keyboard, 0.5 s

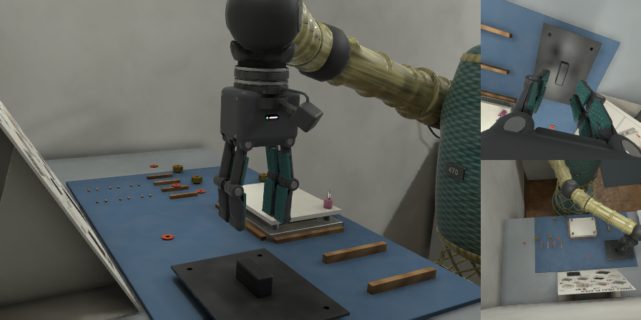R 25 211 597, -1 100 0, -88 0 -47, 50. Base. Camera 342, 1 24 97, 100 -3 0

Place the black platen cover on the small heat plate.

> d1 f4 s4 l1
